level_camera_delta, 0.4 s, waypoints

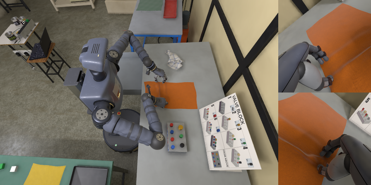R 75 1054 525, 3 99 14, 100 -3 2, 23, tips 15 30 123, 23 66 125, 6 71 124, -10 41 63, -21 40 57. L 83 1017 724, -1 99 -14, -98 2 19, 37, tips 15 -22 124, 24 -74 125, 6 -74 124, -10 -40 65, -21 -39 59. Base. Camera 1919, -8 85 52, 100 10 0

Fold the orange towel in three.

R499503500500500499503t499498500i500501501m500501501r500500501l500500499 L496510501500500498517t500510500i500493500m500493500r500499500l501500501
